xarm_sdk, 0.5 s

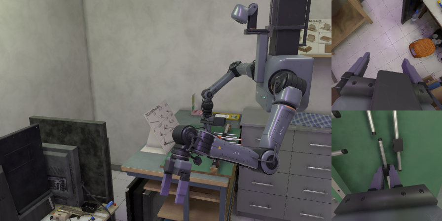R 324 -515 40, 0 0 -100, 97 -25 0, 19. L 524 622 243, 21 42 -88, 53 -81 -26, 94. Base. Camera 473 1399 769, 8 -96 -28, -100 -8 -2
right.set_servo_cartesian([324.3, -515.2, 39.9, -179.9, 0.0, 75.7])
right.set_gripper_position(172)
left.set_servo_cartesian([524.4, 622.1, 242.8, -163.3, -22.9, 26.5])
left.set_gripper_position(850)
base.move(0.0, 0.0, 0.0)

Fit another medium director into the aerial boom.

right.set_servo_cartesian([291.5, -500.8, 72.3, -180.3, -2.8, 54.0])
right.set_gripper_position(0)
left.set_servo_cartesian([524.2, 621.8, 242.6, -163.3, -22.9, 26.5])
